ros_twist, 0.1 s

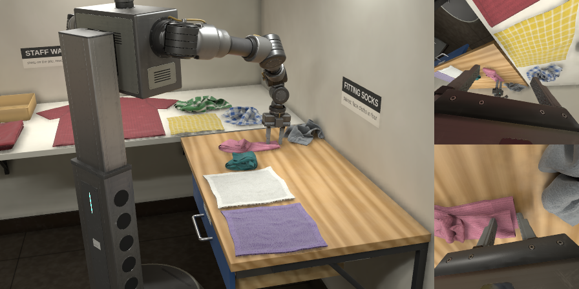R 593 -212 821, -8 5 -100, 81 -57 -9, 43. L 441 298 1005, 16 -55 -82, 96 27 0, 109. Base. Camera -990 -1459 1608, 66 66 -37, 70 -72 -3

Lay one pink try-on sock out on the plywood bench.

right_twist: {linear: {x: 0.001, y: 0.002, z: -0.022}, angular: {x: 0.00, y: 0.00, z: 0.00}}
right_gripper: {position: 0.043}
left_twist: {linear: {x: 0.000, y: 0.000, z: 0.000}, angular: {x: 0.00, y: 0.00, z: 0.00}}
left_gripper: {position: 0.109}
cmd_vel: {linear: {x: 0.000, y: 0.000}, angular: {z: 0.00}}
